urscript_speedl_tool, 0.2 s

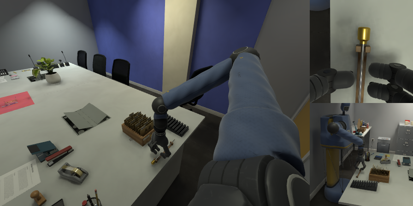R 27 698 526, -1 100 0, -76 0 65, 17, tips 0 -20 158, 15 19 160, -15 20 160. Base. Head -44 31. Camera 1490, 0 52 86, 100 0 0

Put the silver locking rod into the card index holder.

speedl(in_tool([-0.004, 0.001, 0.074, 0.00, 0.00, 0.00]), a=5)
rq_move(237)
set_thumb([0.000, 0.005, 0.000])
set_index([0.000, -0.014, 0.001])
set_middle([0.000, -0.011, 0.001])
set_base([0.000, 0.000, 0.00])
set_head([0.00, 0.00])
